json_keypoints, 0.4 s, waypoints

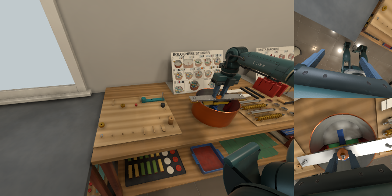R 409 -588 135, -1 1 -100, -32 -95 -1, 32. L 291 248 310, 0 0 -100, 0 -100 0, 110. Base. Head -24 36. Camera 109 -36 478, 74 -33 -59, -41 -91 0
{"right": {"points": [410.5, -588.7, 254.5, 417.9, -562.9, 134.7, 400.9, -612.4, 134.4]}, "left": {"points": [290.6, 248.3, 430.4, 290.6, 183.3, 310.4, 290.6, 313.3, 310.4]}, "base": [0.0, 0.0, 0.000], "head": [-0.419, 0.630]}

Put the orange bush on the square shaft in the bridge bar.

{"right": {"points": [410.6, -588.7, 254.5, 419.7, -557.6, 134.6, 399.1, -617.7, 134.3]}, "left": {"points": [290.7, 248.3, 430.4, 290.6, 183.3, 310.4, 290.7, 313.3, 310.3]}, "base": [0.1, 0.3, 0.001], "head": [-0.421, 0.630]}
